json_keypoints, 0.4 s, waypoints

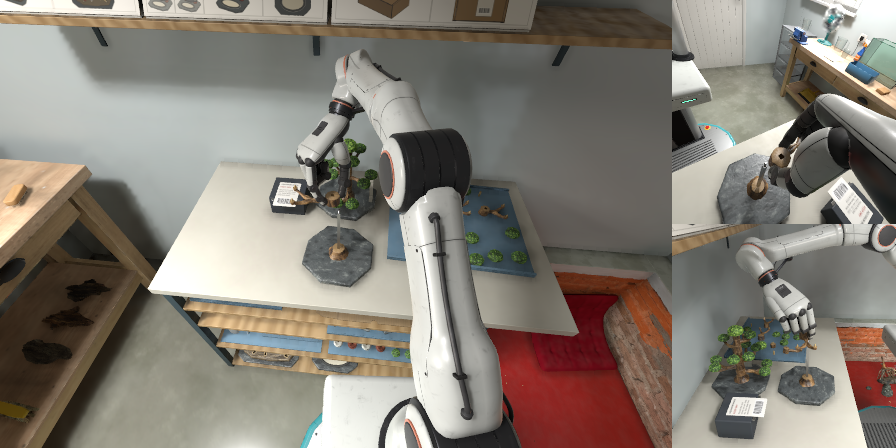R 575 189 251, -28 -19 -94, -54 84 0, 18, tips 21 37 176, 22 90 178, 9 63 91, -14 60 82, -31 58 75. Base. Camera 21 160 786, 65 2 -76, 3 -100 0
{"arm": {"points": [608.6, 211.0, 364.0, 585.0, 172.5, 251.1, 564.3, 204.7, 251.0], "thumb": [21.3, 37.1, 176.2], "index": [21.9, 90.1, 177.6], "middle": [9.0, 63.1, 91.3], "ring": [-14.2, 60.0, 81.9], "little": [-30.9, 57.9, 74.5]}, "base": [0.0, 0.0, 0.000]}

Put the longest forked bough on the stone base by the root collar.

{"arm": {"points": [593.9, 192.8, 362.4, 565.8, 160.6, 249.6, 553.4, 180.3, 249.5], "thumb": [21.3, 45.7, 174.7], "index": [22.9, 82.2, 176.1], "middle": [8.9, 63.3, 91.7], "ring": [-14.4, 60.5, 81.2], "little": [-30.3, 58.4, 74.1]}, "base": [0.1, 0.3, 0.000]}
